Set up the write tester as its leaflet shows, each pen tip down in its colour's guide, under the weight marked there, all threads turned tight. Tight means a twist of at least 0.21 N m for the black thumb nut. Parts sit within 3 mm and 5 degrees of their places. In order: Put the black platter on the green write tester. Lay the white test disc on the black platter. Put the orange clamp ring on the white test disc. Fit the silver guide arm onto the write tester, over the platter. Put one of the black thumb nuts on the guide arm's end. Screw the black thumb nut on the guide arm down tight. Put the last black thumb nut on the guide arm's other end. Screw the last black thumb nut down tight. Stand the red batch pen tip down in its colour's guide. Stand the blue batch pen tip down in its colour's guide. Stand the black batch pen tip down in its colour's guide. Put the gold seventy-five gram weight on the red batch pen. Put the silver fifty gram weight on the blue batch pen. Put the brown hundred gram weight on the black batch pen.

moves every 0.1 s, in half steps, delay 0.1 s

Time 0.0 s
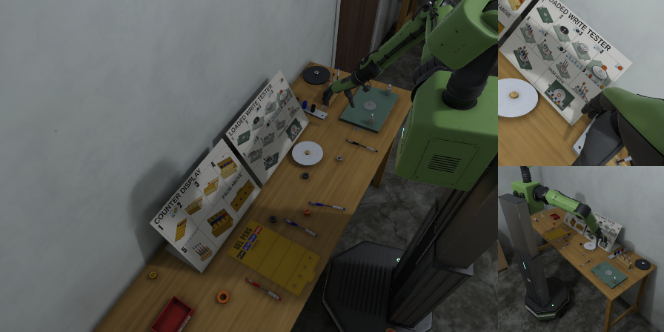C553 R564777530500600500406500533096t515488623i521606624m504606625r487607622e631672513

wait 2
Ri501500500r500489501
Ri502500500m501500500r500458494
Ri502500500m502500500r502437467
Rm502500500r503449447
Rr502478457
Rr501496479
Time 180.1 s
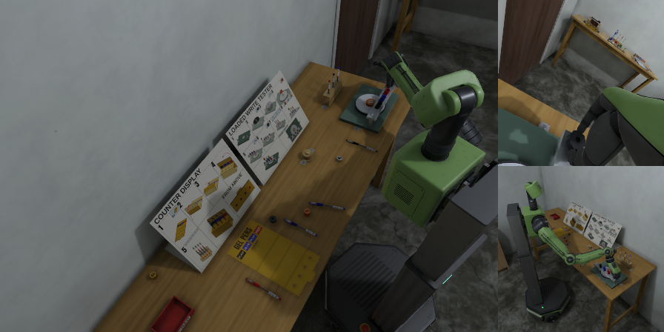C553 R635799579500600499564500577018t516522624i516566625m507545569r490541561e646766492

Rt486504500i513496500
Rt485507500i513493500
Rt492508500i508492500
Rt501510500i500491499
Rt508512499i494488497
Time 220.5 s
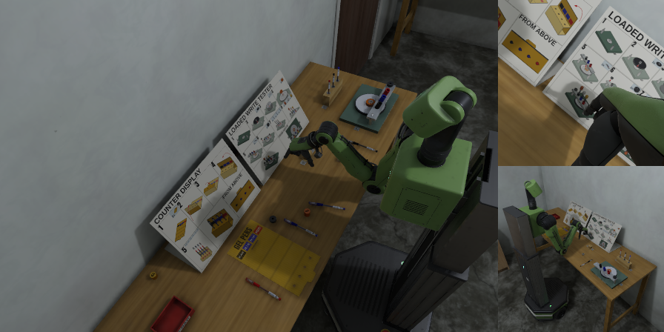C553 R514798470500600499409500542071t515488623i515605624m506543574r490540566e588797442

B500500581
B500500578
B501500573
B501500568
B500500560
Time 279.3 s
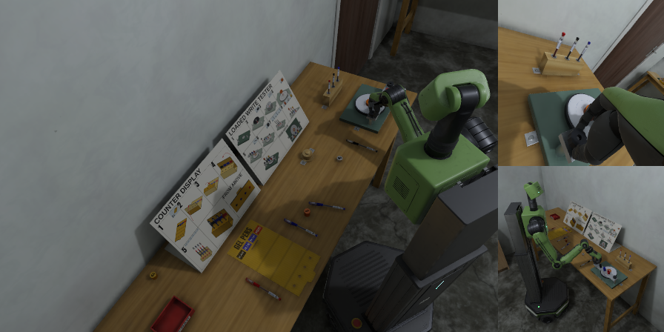C553 R604800534500600500490500600011t511529625i517565626m506545569r490542562e639792457

Rt501497500i499504500
Rt501496500i500505500
Rt497497500i504503500
Rt490500500i509499500
Rt486505500i514495500
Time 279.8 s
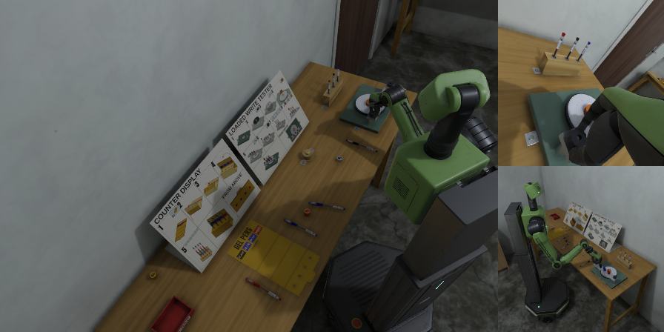C553 R604800534500600500490500600018t513525625i516570625m507545569r490542562e639792457

Rt486508499i513492499
Rt494509499i507492499
Rt502511500i499490499
Rt509512499i494488497
Rt510512499i493488497
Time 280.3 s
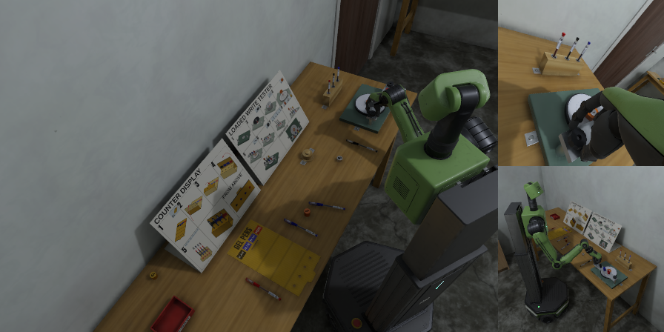C553 R604800534500600500490500600004t498534624i531561625m506545569r490542562e639792457

Rt511506499i494491497
Ri494491497
Rt511506499i493491496
Rt512507498i493491496
Rt512508497i493490496
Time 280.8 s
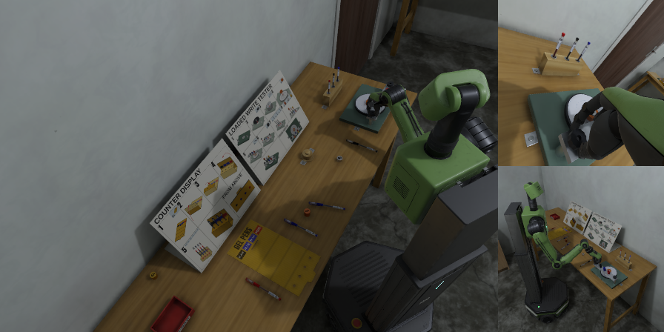C553 R604800534500600500490500600004t502535625i528562626m506545569r490542562e639792457

Rt512509497i494489496
Rt511511496i494489496
Rt510512496
hold
Rt502498500i499502500
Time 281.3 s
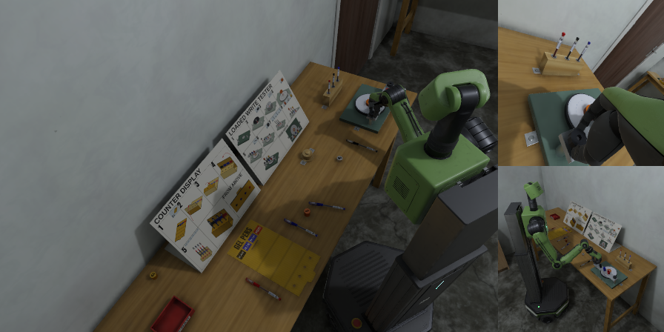C553 R604800534500600500490500600011t512529625i516566625m506545569r490542562e639792457

Rt500495500i499505500
Rt498496500i501504500
Rt493499500i507502500
Rt487503500i512497500
Rt485507500i514493500
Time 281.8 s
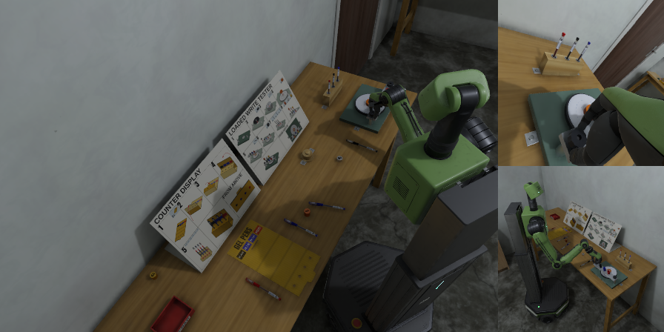C553 R604800534500600500490500600018t511525625i518570625m506545569r490542562e639792457

Rt490508500i509492500
Rt499510500i502491499
Rt507512499i495489497
Rt511513499i493487497
Rt511507499i494490497
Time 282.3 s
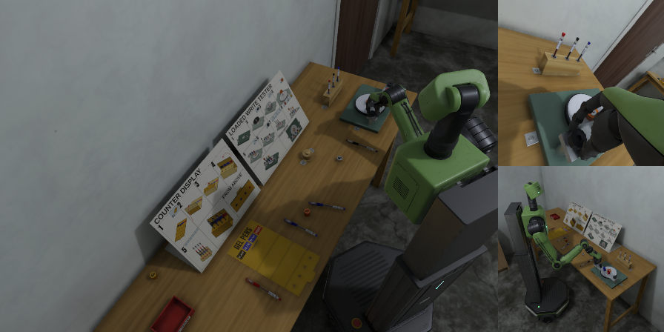C553 R604800534500600500490500600002t499536625i530561625m506545569r490542562e639792457

hold
Rt511506499i494491496
Rt511507498i493491496
Rt512507498i493491496
Rt513508497i494490496
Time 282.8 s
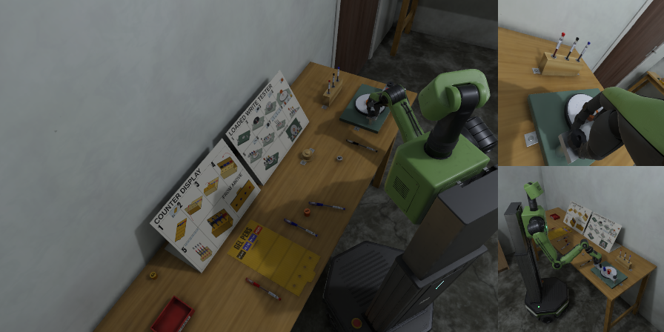C553 R604800534500600500490500600005t503534624i525563626m506545569r490542562e639792457

Rt513509497i495489496
Rt512511497i495489497
Rt511512497
Rt506498500i497502500
Rt505494500i499504500
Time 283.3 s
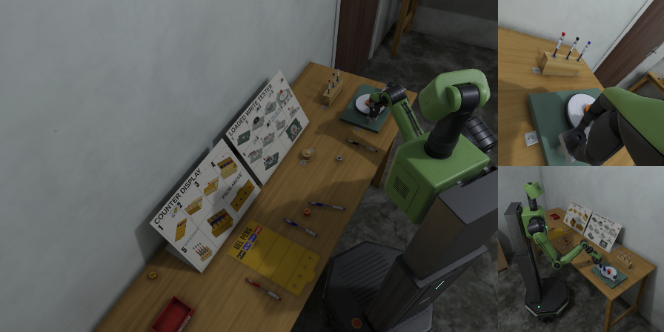C553 R604800534500600500490500600010t509531624i516565626m506545569r490542562e639792457

Rt504494500i500505499
Rt497497500i504503500
R500500500t490501500i510499500
Rt486506500i514494500
Rt487508500i512492500
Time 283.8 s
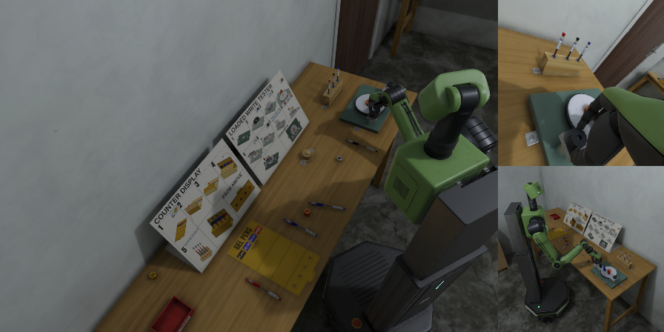C553 R604800534500600500490500600018t509525624i520570625m506545569r490542562e639792457

Rt495509500i505492499
Rt504511499i498490498
Rt510513499i493488497
Rt511508500
Rt510506500
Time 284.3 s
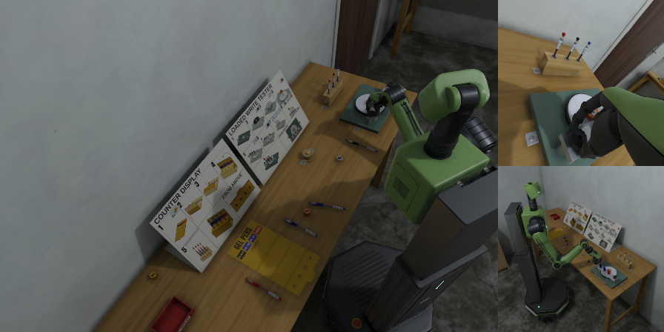C553 R604800534500600500490500600001t500537624i530560625m506545569r490542562e639792457

Rt511506499i495491497
Rt512506499i494491497
Rt513507498i493491496
Rt514507498i493491496
Ri493490496
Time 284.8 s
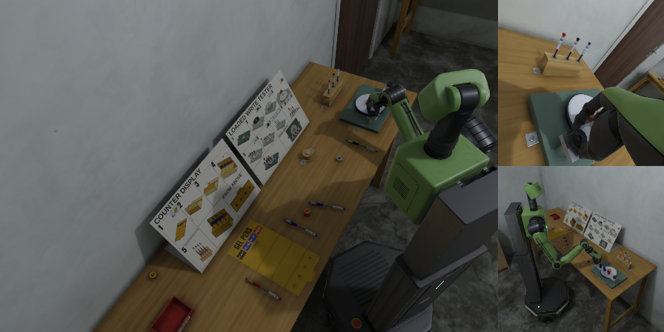C553 R604800534499600500490500599004t502535624i526562626m506545569r490542562e639792457

Rt514508497i494489496
Rt515509497
R500498498t510496501i496501500
Rt509494501i498504500
Rt508493501i499505500
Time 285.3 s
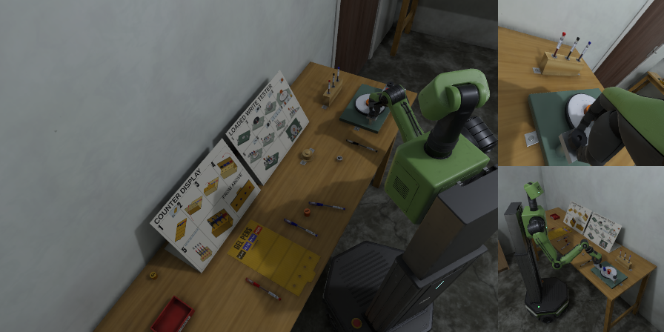C553 R604800534500600500490500599009t506531623i516565625m506545569r490542562e639792457

Rt501496500i502503499
Rt493499500i508500500
Rt487504500i513496500
Rt486508500i514493500
Rt491509500i508492500
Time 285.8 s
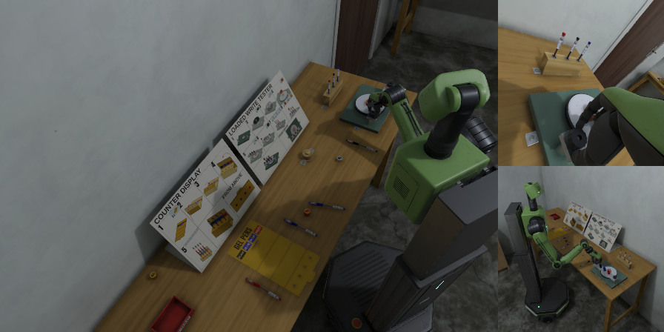C553 R604800534500600499490500600016t506525624i523569625m506545569r490542562e639792457

Rt500510500i500491499
Rt508512499i494488497
Rt510512499i493488497
Rt511507500i495491497
Ri495491497
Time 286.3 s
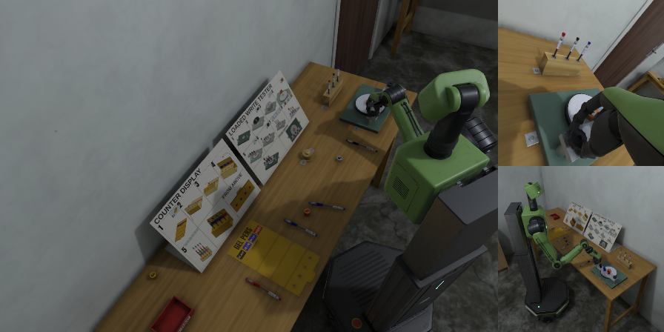C553 R604800534500600500490500600002t500536624i528560626m506545569r490542562e639792457

Rt511507499i494491497
Rt512507498i493491496
Rt513507497i493491496
Rt514508497i493491496
Rt515509497i494490496
Rt515510498i495490497
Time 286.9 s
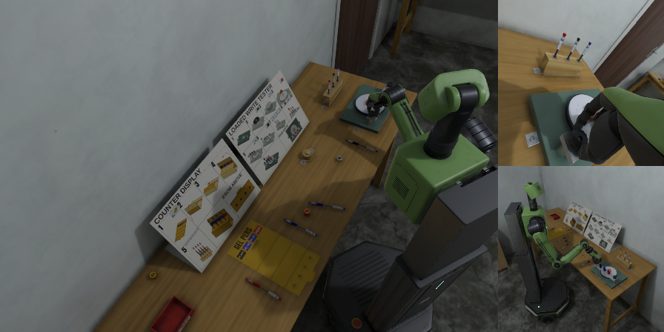C553 R604800534500600500490500599006t502533623i522563625m506545569r490542562e639792457

Rt514510498
Rt510507498i499491497
Rt509499500i499499499
Rt508493501i498505500
Rt508493501i499505500
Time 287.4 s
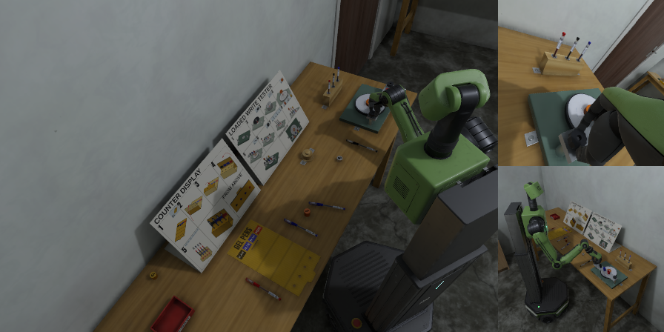C553 R604800534500600500490500599009t506531623i516565625m506545569r490542562e639792457

hold
hold
hold
hold
Rm500500502r500499501
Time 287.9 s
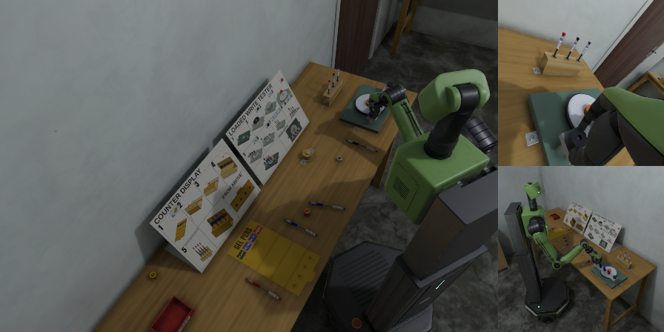C553 R604800534500600500490500600019t514524624i515570625m507545569r490542562e639792457

Rt501499500m500499504r500498504
hold
Rt501498500i500502500m500499503
hold
R500502500i500501500
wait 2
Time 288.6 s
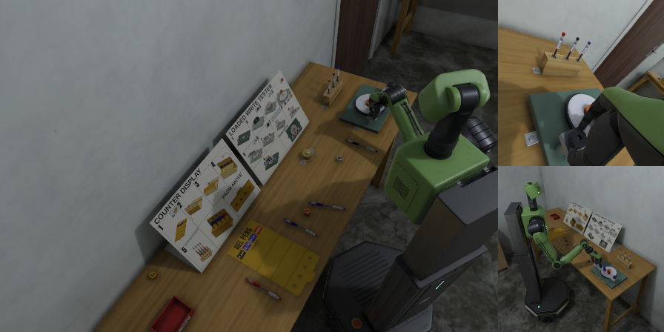C553 R604800534500600500490500600021t515522624i515572625m507544574r490540566e639792457

R500502500
hold
hold
R500502500
hold
hold
R500502500
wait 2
R500504500
hold
R500500500
hold
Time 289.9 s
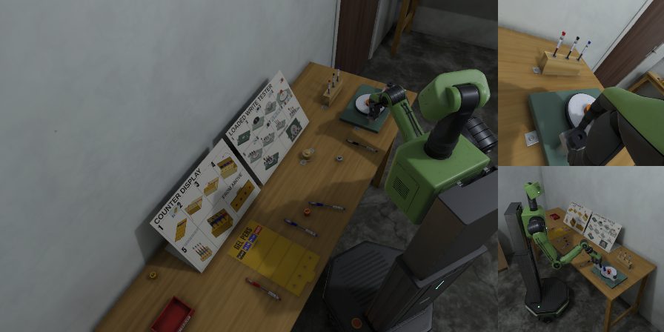C553 R604800534500600500490500600021t515522624i515572625m507544574r490540566e640792457

Ri499500500
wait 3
Rt500504500i500495500
hold
hold
Rt500503500i501495500
Rt500503500i501495500
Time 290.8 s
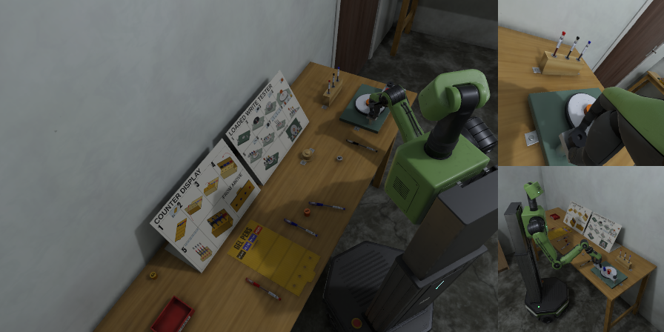C553 R604800534500600500490500600015t515526624i515568625m507544574r490540566e639792457

Rt500503500i501495500
Rt500502500i500497499
Rt500506499i501492498m500500498r500500498
R500504498t501511497i502488496m500500497r500500497
Rt501512497i502487497m500500497
Rt501512497i502486497m500500497r500500497
Rm500500497r500500497
R498504500i502486496m500500497
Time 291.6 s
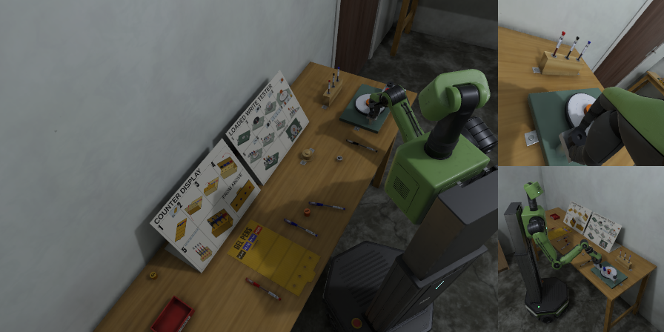C553 R605800534500600500490500600011t515528624i516566626m507544570r490540563e640792457

Rm500500497r500500497
hold
Rt501512497m500500497r500501497
hold
R500504500m500500497r500501498
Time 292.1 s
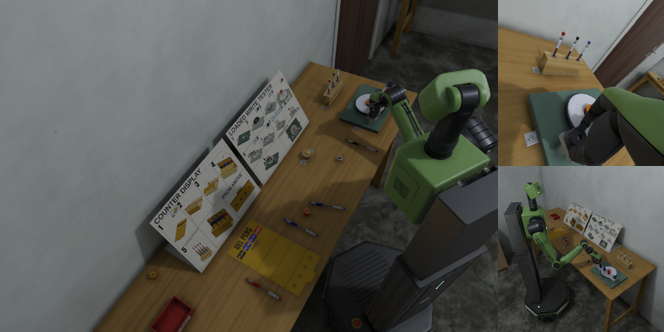C553 R605800534499600500490500600012t515528624i516565626m507544565r490541558e640792457

hold
hold
Rm500501499r500502499
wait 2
R498484500500500500500t501509498i501491498
R498468500t500503499i500497499r500499500
R496460501t500499500i500501500
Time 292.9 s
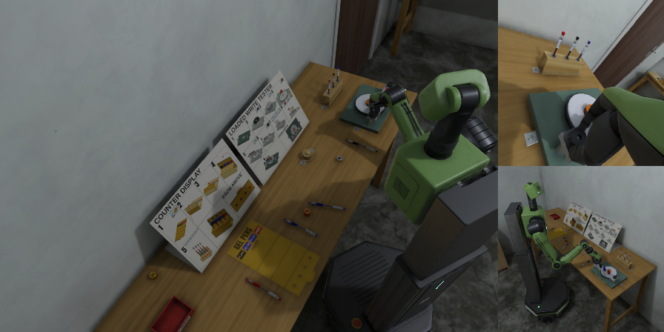C553 R605800534500600500490500600012t515528624i516565626m507545563r490544555e639792457

R496462499t500498500i500502500
R498480500t500491500i500509500m500500502r500499503
Rt500487500i500514500m500498507r500498506
Rt500489500m500499508r500498508
Rm499499507
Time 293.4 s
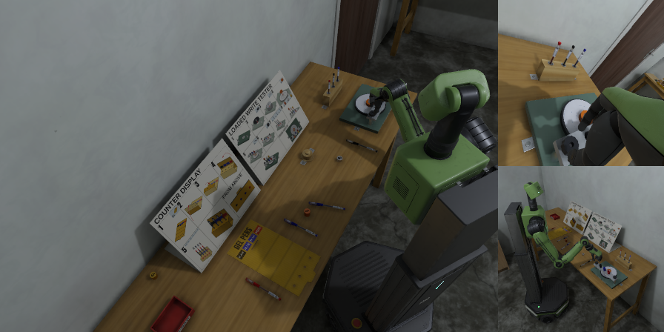C553 R604793534500600500490500600022t515521624i516573625m507544565r490541558e638790461

Rm499500505r500500504
hold
Rt500497501i500504501m500500506
Rt500489501i503512501m499505523r500500501
Rt500481500i505521500m499528544
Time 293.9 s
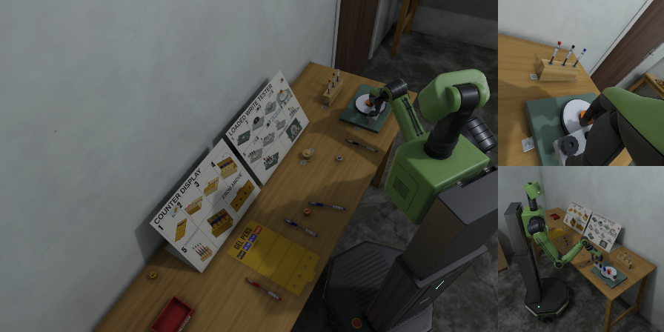C553 R604793534500600500491500600033t515513624i515580626m506543574r490541565e638790461

Rt500478498i506520498m500552544
Rt500484498i503510499m501552527
Ri504505498m501536507
Rm501517500
hold
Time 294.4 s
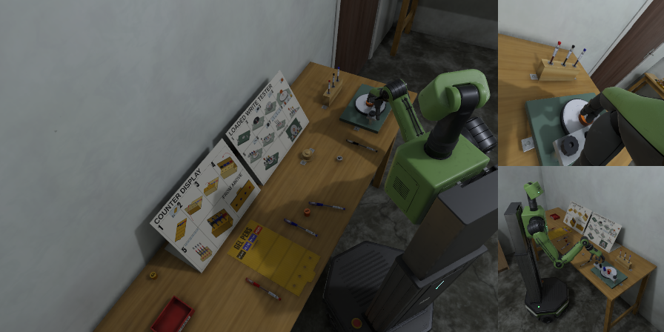C553 R604793534500600500491500600096t515488623i522603625m506599626r490541566e638790461

R500500498500498498500t500503501i500494501m500495500
R498500500501494496500t500512501i500484501m500488500
R498500500501488492500t500515501i500484501m500488500
R498500500502482488500t500512500i500488500m500488500
R498500500502480486500t500510500i500487500m500488500
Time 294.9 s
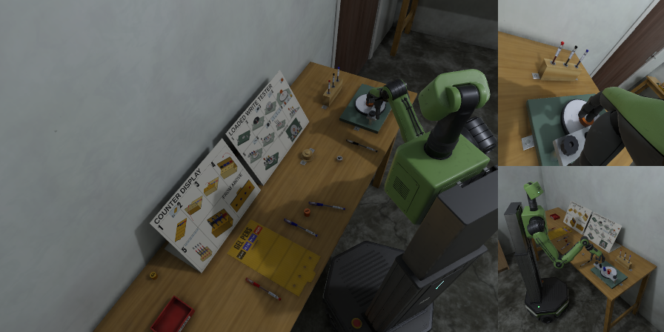C553 R604793534503600501486500599079t515499625i524591625m506594625r490541566e637790461

R496500499502478486500t500513500i500488500m500488500
R496500497504478487500t500513500i500488500m500488500
R496500497504480488500t500511500i500490500m500488500
R498500498504482488500t500510500i500495500m500490500
R498500500504482490500t500508500i500496500m500495500
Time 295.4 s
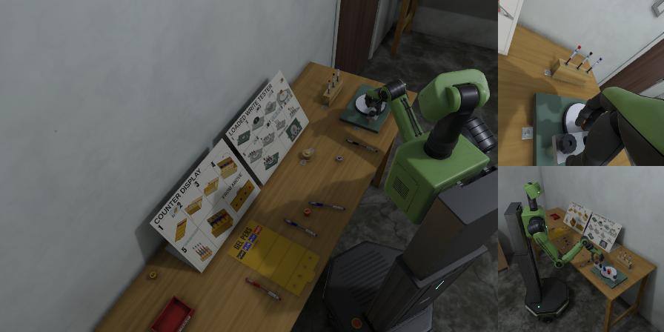C553 R604793534514599505467500595043t515517624i524573625m506576625r490541566e636790460

R496500499504484490500t500503500m500497500
R498500498503488492500i500499500m500499500
R498500498503490494500t501505499i500496499m500496499r500500499
R500506500503492496500t500501500i500499500m500499500r500500501
R500512500t500501500
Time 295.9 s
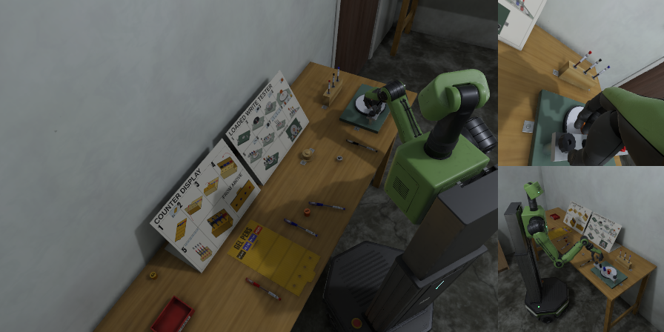C553 R604793534521597510455500590030t515523624i524569625m506569625r490541566e635790459

R500520500i500502500r500500501
R500526500i500501500m500501500
R500526498
R500522500
R500514500
